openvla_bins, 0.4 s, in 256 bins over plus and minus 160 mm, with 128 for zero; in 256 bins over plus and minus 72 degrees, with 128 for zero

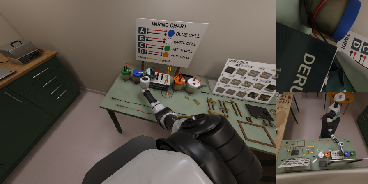R 156 -175 868, 82 -19 53, -49 -73 49, 2, tips 16 34 105, 18 60 107, 7 44 70, -10 41 61, -21 39 57. Base. Head -32 50. Camera 657, 0 -64 -77

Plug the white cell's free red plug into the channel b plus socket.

127 108 107 121 132 125 20 129 127 128 128 128 128 128 128 130 128 128 130 128 128 129 128 128 128 128 128
